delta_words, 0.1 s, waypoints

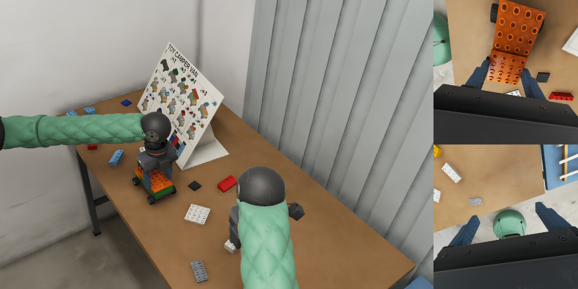R 105 737 499, 0 100 0, 46 0 -89, 110. L -134 924 902, 0 100 -1, 80 1 60, 63. Base. Camera 993, 3 65 76, 100 -5 0

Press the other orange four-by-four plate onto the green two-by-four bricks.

R right 0 tipaway 0 L right 2 down 4 away 1 close 10 B500499500
